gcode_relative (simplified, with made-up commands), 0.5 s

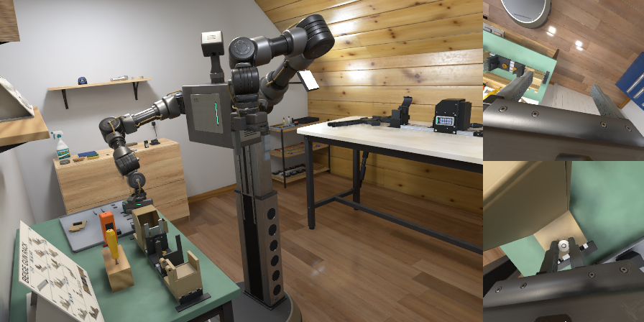R 478 -82 901, 13 22 -97, 87 -50 0, 20. L 353 513 1282, 0 0 -100, 0 100 0, 110. Base. Camera 995 1217 1527, -62 -73 -27, -74 67 -9

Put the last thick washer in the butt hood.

T1 G91 G1 X0.4 Y0.5 Z-8.2 A0.0 B0.0 C0.0 S13.6
